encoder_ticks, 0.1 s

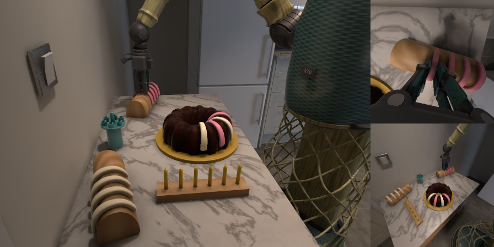R joints 145 26 -9 110 -30 -34 41, 662 -461 101, 1 -1 -100, -62 -78 0, 18. Torso joints 662. Base. Camera 1012 528 462, -44 -77 -46, -87 49 2
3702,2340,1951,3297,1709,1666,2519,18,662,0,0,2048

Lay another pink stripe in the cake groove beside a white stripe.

3707,2359,1965,3297,1671,1653,2550,14,662,0,0,2048
